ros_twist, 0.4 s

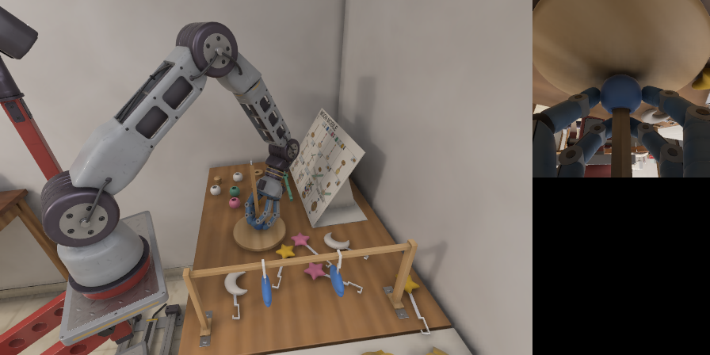R 685 43 808, -59 -25 -77, 39 -92 -1, 39, tips 18 -27 147, 18 28 147, -18 7 146, -18 -7 146. Base. Camera 457 -575 1382, 35 77 -53, 89 -45 -8

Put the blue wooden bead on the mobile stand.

twist: {linear: {x: -0.001, y: 0.000, z: -0.005}, angular: {x: 0.00, y: 0.00, z: 0.00}}
gripper: {position: 0.054}
thumb: {thumb_x: 0.000, thumb_y: -0.025, thumb_z: 0.001}
index: {index_x: 0.000, index_y: 0.024, index_z: 0.001}
middle: {middle_x: 0.000, middle_y: 0.034, middle_z: 0.002}
ring: {ring_x: 0.000, ring_y: -0.034, ring_z: 0.002}
cmd_vel: {linear: {x: 0.000, y: 0.000}, angular: {z: 0.000}}
